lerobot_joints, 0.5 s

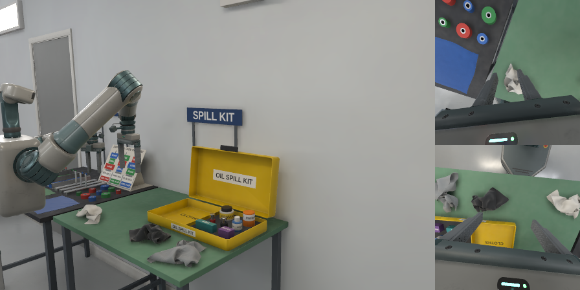R joints 140 26 -129 115 -51 66 -116, 505 -133 322, 0 0 -100, 0 100 0, 128. L joints 80 57 -64 110 90 -108 86, 557 351 223, 0 0 -100, 56 -83 0, 51. Torso joints 736. Base. Camera -374 -1615 697, 69 70 -16, 71 -70 -1
{"right_j1.pos": 140.2, "right_j2.pos": 26.3, "right_j3.pos": -128.7, "right_j4.pos": 114.5, "right_j5.pos": -51.5, "right_j6.pos": 65.9, "right_j7.pos": -115.9, "right_grip.pos": 100, "left_j1.pos": 79.9, "left_j2.pos": 56.5, "left_j3.pos": -64.3, "left_j4.pos": 109.5, "left_j5.pos": 90.3, "left_j6.pos": -108.2, "left_j7.pos": 85.6, "left_grip.pos": 40, "t1.pos": 735.8, "forward.pos": 0.0, "left.pos": 0.0, "turn_left.pos": 0.0}

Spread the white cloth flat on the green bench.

{"right_j1.pos": 140.3, "right_j2.pos": 26.3, "right_j3.pos": -128.5, "right_j4.pos": 114.3, "right_j5.pos": -51.2, "right_j6.pos": 66.2, "right_j7.pos": -116.1, "right_grip.pos": 100, "left_j1.pos": 82.0, "left_j2.pos": 50.5, "left_j3.pos": -66.6, "left_j4.pos": 106.6, "left_j5.pos": 89.6, "left_j6.pos": -107.7, "left_j7.pos": 86.2, "left_grip.pos": 40, "t1.pos": 733.2, "forward.pos": -8.4, "left.pos": 14.8, "turn_left.pos": 2.0}
